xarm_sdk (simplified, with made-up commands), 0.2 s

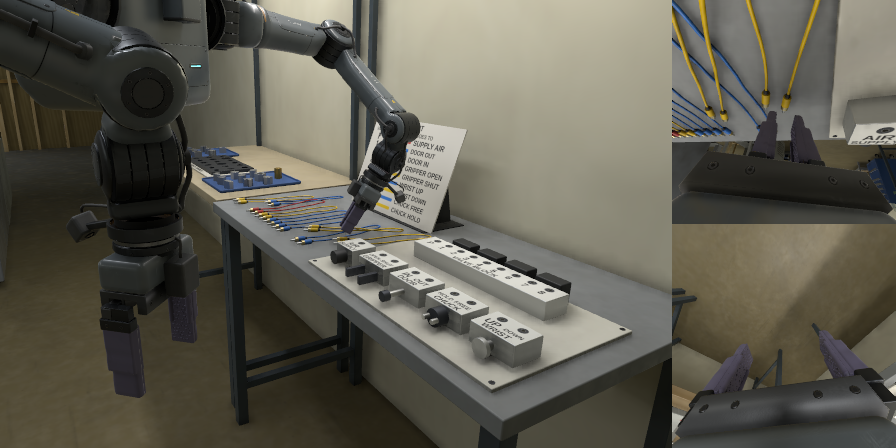R 261 -383 157, 0 0 -100, 0 100 0, 94. L 293 431 54, -47 -15 -87, 31 -95 0, 23. Base. Camera 549 -805 456, -21 93 -30, 97 23 1
right.set_servo_cartesian([260.7, -383.2, 157.3, -180.0, 0.0, 180.0])
right.set_gripper_position(850)
left.set_servo_cartesian([293.4, 431.2, 53.8, -179.7, 29.5, 18.2])
left.set_gripper_position(204)
base.move(0.0, 0.0, 0.0)

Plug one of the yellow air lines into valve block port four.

right.set_servo_cartesian([260.9, -383.4, 157.4, -180.0, 0.0, 180.0])
left.set_servo_cartesian([293.4, 431.2, 36.8, -179.7, 29.6, 18.2])
base.move(0.0, 0.1, 0.0)
